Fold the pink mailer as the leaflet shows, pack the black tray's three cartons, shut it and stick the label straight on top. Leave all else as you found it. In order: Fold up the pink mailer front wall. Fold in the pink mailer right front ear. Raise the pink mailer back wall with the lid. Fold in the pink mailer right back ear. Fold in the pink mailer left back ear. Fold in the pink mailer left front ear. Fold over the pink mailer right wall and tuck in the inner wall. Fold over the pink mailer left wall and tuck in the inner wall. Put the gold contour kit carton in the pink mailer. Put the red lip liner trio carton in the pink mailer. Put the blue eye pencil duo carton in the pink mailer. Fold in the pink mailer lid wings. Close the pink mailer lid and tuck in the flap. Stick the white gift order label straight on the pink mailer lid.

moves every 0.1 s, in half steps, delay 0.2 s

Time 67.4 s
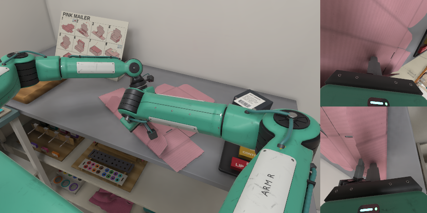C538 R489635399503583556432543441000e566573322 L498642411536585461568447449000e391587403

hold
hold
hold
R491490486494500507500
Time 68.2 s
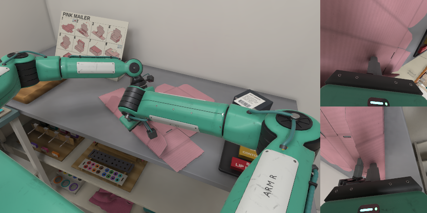C538 R486632396497585553429535439000e567573321 L498642411536585460568447450000e391587403

R458498458483498523540
R464506437486500519540
R474510413486500516540
R489512399487500512540
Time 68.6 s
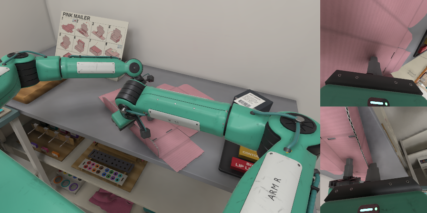C538 R477631387483589542425516436019e569576320 L498642411536585460568447450000e391587403

R505512401490500510524
R528512406490500506500
R549510412493500505500e561502437
R561508417493500503500
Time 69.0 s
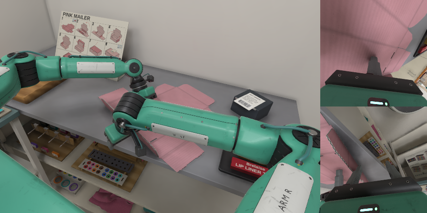C538 R476633368476590535424505435072e577580313 L498642411536585460568447449000e391587403

R560508423493500503500
R538506449
R512502480
R500500498
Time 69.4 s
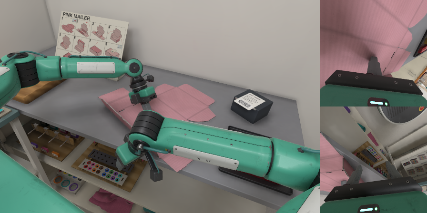C538 R488635351474591531424500435072e588580299 L498642411536585460568448449000e391587403

hold
R505498503
R524498520
R545500540
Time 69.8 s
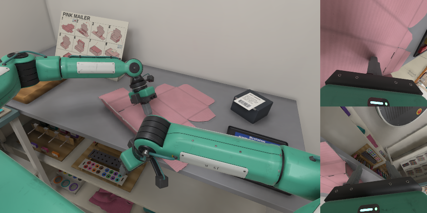C538 R488635350474592531424500435072e588580299 L498642411536585460568447449000e391587403

R555500551500498500500
R553500556
R542500562e500494500
R526500569
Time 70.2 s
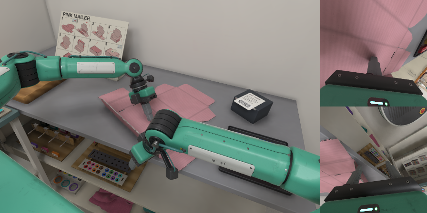C538 R497635359474592530425500434072e591580295 L498642411536585460569448449000e391587403

R505500573
R486500573
R469500567
R456498562502500500478
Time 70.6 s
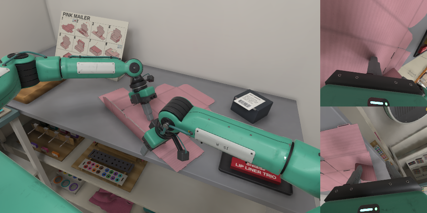C538 R501635373473592530425500434072e587579301 L498642411535585460569448449000e391587403

R447498554
R447498546
R465498527
hold
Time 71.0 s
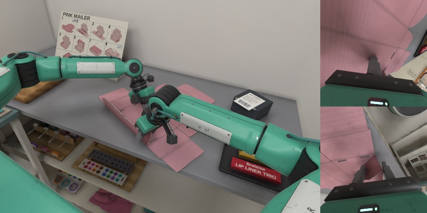C538 R492635386473592530425500434050e577580312 L498642411536585460569448449000e391587403

R500500500
R500500498500500500490
R500500498500500500490
R500500498500500500460
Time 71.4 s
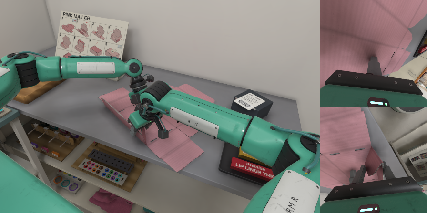C538 R489635388473591531425500434050e576580314 L498642411536585460568448449000e391587403

R502500498500500500490
R502500498500500500490
R500498498500500500478
hold
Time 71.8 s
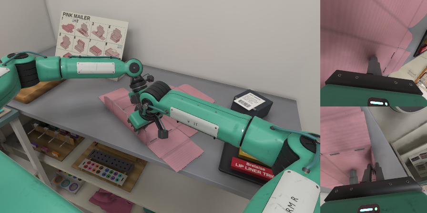C538 R489635388474592530425500434030e576580314 L498642411536585460568447449000e391587403

hold
hold
hold
hold
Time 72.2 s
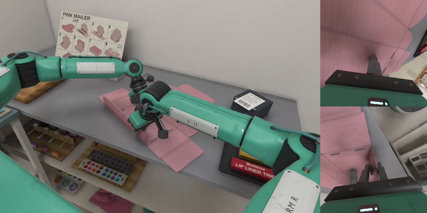C538 R489635388474592531425500434010e576580314 L498642411536585460568447449000e391587403

hold
R503496497500498502531
R508490491500498502540
R523472478500498502540
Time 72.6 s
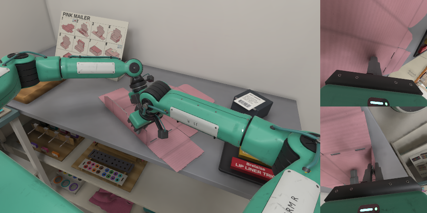C538 R489635388474592531424500435016e576580314 L498642411536585460568447450000e391587403

R535456469500500500535e531474468
R538444467e532466464 Le508502500
R536440473500496498460e528466467 Le506504499
R550456484500474492460
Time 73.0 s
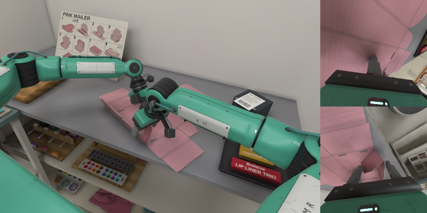C538 R495627383474591531424500435072e581575308 L498642411536585460568448449000e391587403

R567470494497450485460
R574488499497436483460
R573496501498434481470
R572508505498434481500
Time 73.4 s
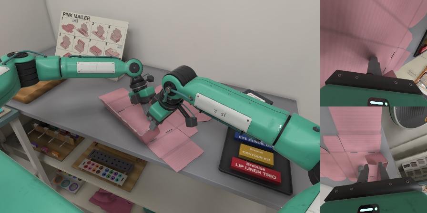C538 R507620381474594522447506415009e586572302 L498642411536585460568447449000e391587403

R574514510498436481500
R573520512498436479500
R571520511498434479500
R570524515498434481500
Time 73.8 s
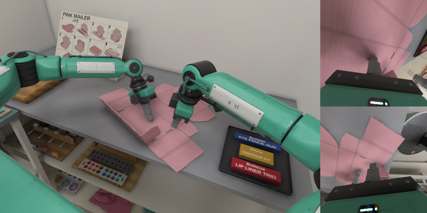C538 R523623383480597510492509401000e587572301 L498642411535585460569448449000e391587403

R568528519500434482500
R562534524500434480500
R558542525500436480500
R546562522499446484500e485518521
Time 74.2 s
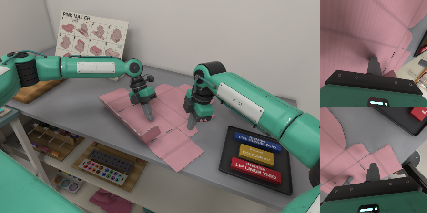C538 R537629387491600502540506408000e585574304 L498642411535585460569448449000e391587403

R537578518499458487500e486522516
R520560510500478492500e489522514 Le506510499
R507532504501492496500
R502514500
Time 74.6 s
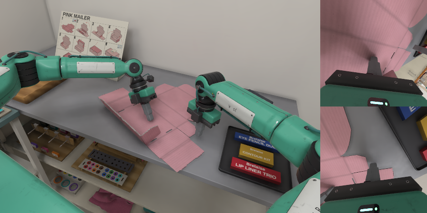C538 R544643391500600500566500424000e582577307 L498642411535585460569448450000e391587403

R500514498
hold
hold
R495506503
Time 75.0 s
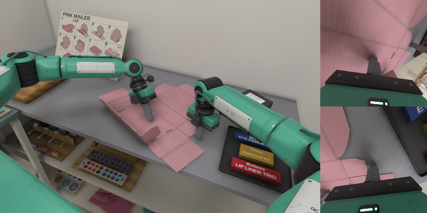C538 R545644391500600500566500425000e582578307 L498642411536585460568448449000e391587403

R490504508
R485502513
R484500515
R490500510
R495498503502500502500
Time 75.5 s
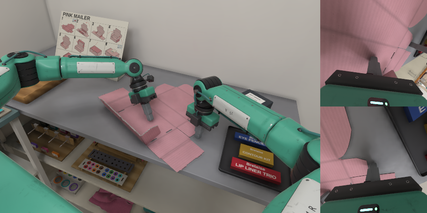C538 R543644393500600500566500425000e580579309 L498642411535585460569448449000e391587403

R498496502507500506500
R495490503514500511500
R495484503521500519500
R493482505524500522500
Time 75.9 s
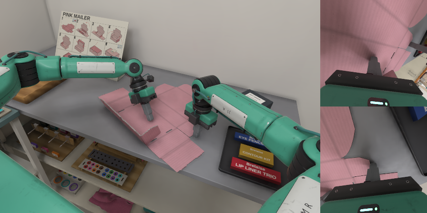C538 R543644394498600502566503425000e582579307 L498642411535585460569448449000e391587403

R493480505526500524500
R490476508528502524500
R488474510524506523500
R483470515520512523500
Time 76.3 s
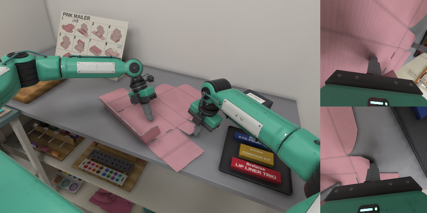C538 R542641394484597518564525427000e589583298 L498642411535585460569448449000e390587403

R472468527513510515500
R463470539
R455474550502500502500
R450486551
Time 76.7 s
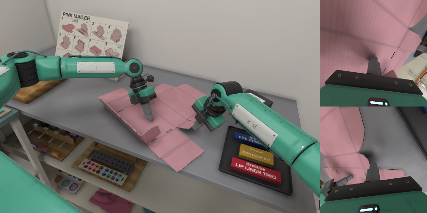C538 R540634397474592531556540427000e590583297 L498642411535585461569448449000e391587403

R450502553
R452518551
R455524548
R463522541
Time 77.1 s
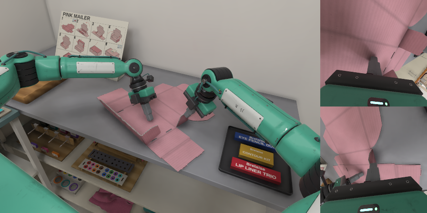C538 R530630408473591531555541427000e581583307 L498642411535585460569448449000e391587403

R468536534
R476544528
R484538515
R494524507
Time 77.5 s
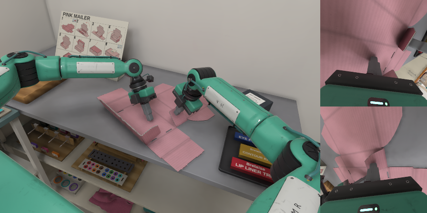C538 R523637416473591531555540427000e574586315 L498642411535585460569448450000e391587403

R498516502
R500510500500498500500
R506480491494494490500
R516446481485488483500
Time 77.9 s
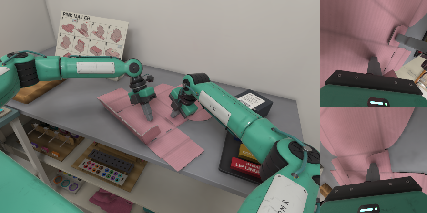C538 R521641418473591531555541427000e573588316 L498642411535585460569448449000e391587403

R526426473478490479500
R533430468472496478500
R541442470468498479500
R544454475466498485536
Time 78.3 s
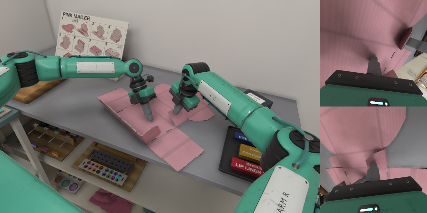C538 R525631414483597519564525427000e570577319 L498642411535585460569448449000e391587403

R537474490466498495500
R526490502471500502500
R515498505483500503500
hold
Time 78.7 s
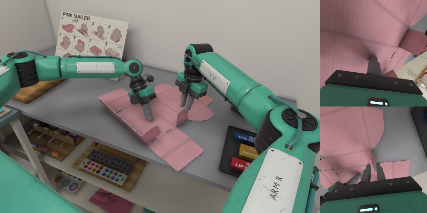C538 R533624411491599496566503425036e562571325 L498642411535585460569448449000e391587403

R503498497500500500500
hold
hold
hold
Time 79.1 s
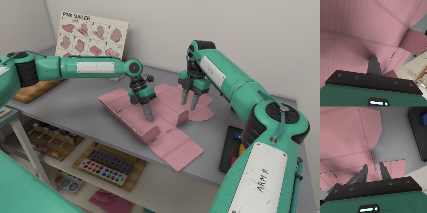C538 R534623411490599491566500425036e561571325 L498642411535585460569448449000e391587403

R502516498
R504532499500498500500
R504542499
R502538498500496500500
